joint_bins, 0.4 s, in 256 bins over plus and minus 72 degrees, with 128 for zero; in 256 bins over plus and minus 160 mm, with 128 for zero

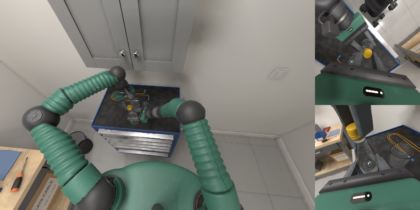R joints -23 60 5 92 102 45 31, 504 240 106, 10 86 -50, 99 -12 0, 56. L joints 56 67 90 99 112 -87 -105, 505 236 218, 1 0 -100, -55 84 0, 32. Torso joints 824. Base. Camera 104 10 840, 57 6 -82, 11 -99 0

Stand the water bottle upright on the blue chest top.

128 128 128 129 129 128 127 210 129 128 129 129 128 128 128 128 128 128 128 128
